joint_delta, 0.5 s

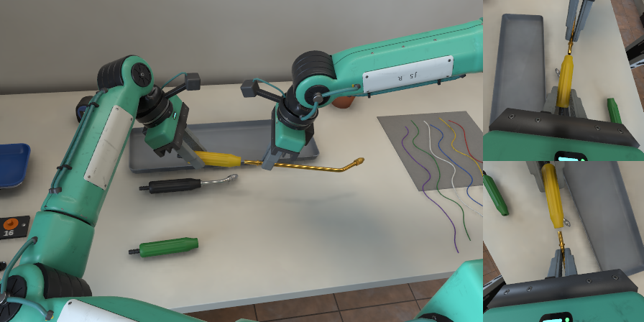R joints 103 -3 -111 81 -74 57 3, 560 185 94, 6 24 -97, 97 -22 1, 7. L joints 48 50 -35 88 98 -99 -73, 592 319 88, -14 -57 -81, -97 23 1, 24. Torso joints 618. Camera 17 376 704, 66 -17 -73, -17 -98 7

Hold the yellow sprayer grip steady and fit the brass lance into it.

R497491502487502504496494 L500500500500500500500476
